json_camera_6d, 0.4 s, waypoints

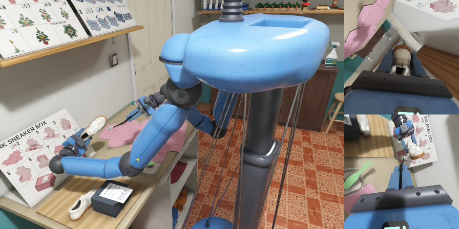R -203 17 1147, -82 56 12, -57 -82 -4, 9. L -425 100 1170, 16 -47 87, -58 -76 -30, 45. Base. Camera 807, -3 -89 -46
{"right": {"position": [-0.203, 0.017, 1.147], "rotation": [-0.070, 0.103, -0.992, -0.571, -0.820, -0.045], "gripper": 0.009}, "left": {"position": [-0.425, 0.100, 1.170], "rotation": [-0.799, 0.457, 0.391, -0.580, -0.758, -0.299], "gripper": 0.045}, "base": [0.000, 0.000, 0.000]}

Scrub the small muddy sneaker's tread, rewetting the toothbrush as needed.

{"right": {"position": [-0.197, 0.037, 1.158], "rotation": [-0.008, 0.261, -0.965, -0.565, -0.797, -0.211], "gripper": 0.000}, "left": {"position": [-0.424, 0.100, 1.170], "rotation": [-0.798, 0.457, 0.392, -0.581, -0.757, -0.299], "gripper": 0.035}, "base": [0.000, 0.000, 0.000]}
